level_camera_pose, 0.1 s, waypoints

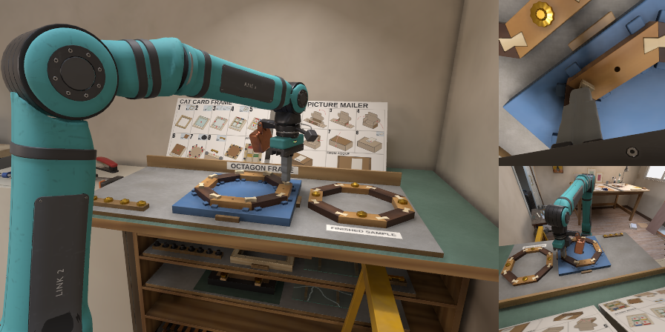R 107 266 857, 0 100 0, -61 0 -79, 0. Base. Camera 338, 0 26 96, 100 -1 0
R527566464500600500439500421000 B500500500

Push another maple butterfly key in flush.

R527571464500600500438500421000
